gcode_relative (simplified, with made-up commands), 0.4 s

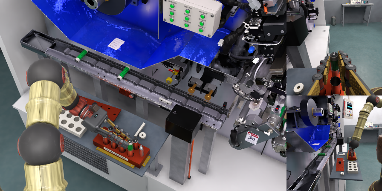R 467 219 125, 27 -90 -34, -96 -29 1, 19. Base. Camera -29 -457 1428, 42 47 -78, 73 -68 -2

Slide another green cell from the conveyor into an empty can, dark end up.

G91 G1 X1.0 Y-0.5 Z-8.6 A0.0 B0.0 C0.0 S34.2
